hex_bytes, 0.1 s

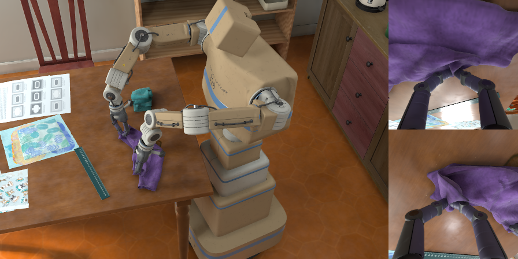R -299 1469 1395, 10 99 -8, 75 -12 -65, 0, tips 0 -16 144, 0 0 145. L -225 1478 1203, -31 95 -1, 3 0 -100, 2, tips 0 9 146, 0 -9 146. Base. Camera 2265, 1 72 70, 100 -1 0

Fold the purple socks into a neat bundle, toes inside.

800800800800800800FFF800800800800800800800800800800800800FFF800833804800800800800800800
